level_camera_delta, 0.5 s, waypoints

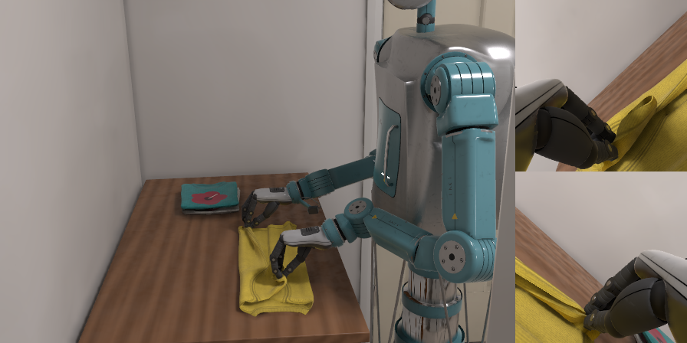R -45 651 1496, -57 82 -2, -82 -57 -3, 0, tips 15 40 125, 22 50 126, 7 50 125. L 31 640 1194, -44 90 -2, 89 44 4, 0, tips 14 -38 125, 21 -50 126, 5 -49 125. Base. Camera 683, -1 32 95, 100 3 0

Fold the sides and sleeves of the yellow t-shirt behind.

R500501500500500501500t503532485i496480490m498490494 L501502501500500501500t505467485i498521490m500509495 B500500500
